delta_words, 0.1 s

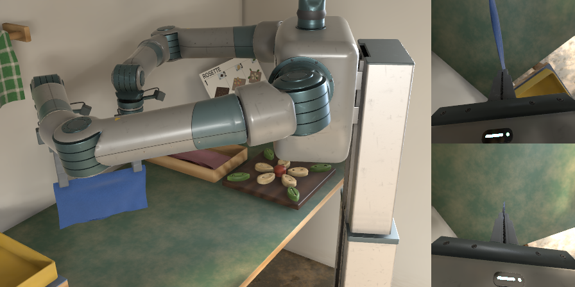R -237 671 1283, 0 100 0, 38 0 -93, 2. L -422 672 1207, 0 100 0, 38 0 -93, 2. Base. Camera 890, -1 43 90, 100 2 0

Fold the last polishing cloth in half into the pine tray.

R right 0 tipaway 0 close 2 L right 0 tipaway 0 close 2 B500500496
